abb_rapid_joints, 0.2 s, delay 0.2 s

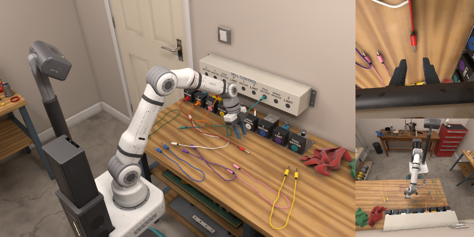R joints 13 29 96 -27 55 97, 592 -204 97, -3 -37 -93, 100 -7 0, 30. Torso joints 382. Base. Camera -434 -910 1110, 54 60 -59, 69 -71 -9
MoveAbsJ [12.6,28.8,96.0,-27.0,54.8,96.8], vmax, fine, tool0;
g_MoveTo 30.3;
Set_torso [382.1];
Set_base [0.0,0.0,0.0];

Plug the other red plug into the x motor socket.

MoveAbsJ [12.6,31.7,98.2,-28.8,50.2,99.6], vmax, fine, tool0;
